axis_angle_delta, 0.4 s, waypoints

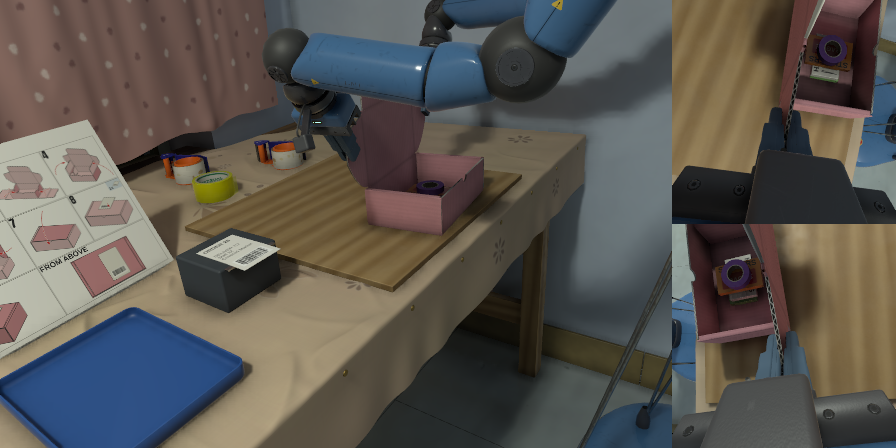R 646 -83 172, -12 57 -81, 98 17 -2, 6. L 591 225 172, 9 -58 -81, -98 -17 1, 6. Base. Camera -15 880 434, 65 -64 -41, -73 -67 -11

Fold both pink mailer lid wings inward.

right position: -1.5 -0.1 0.0; rotation: 0.00 -0.06 -1.00 14.9; gripper: 0.0
left position: -1.4 -0.4 0.1; rotation: 0.01 -0.05 1.00 14.9; gripper: 0.0
base: 0.0 0.0 0.0
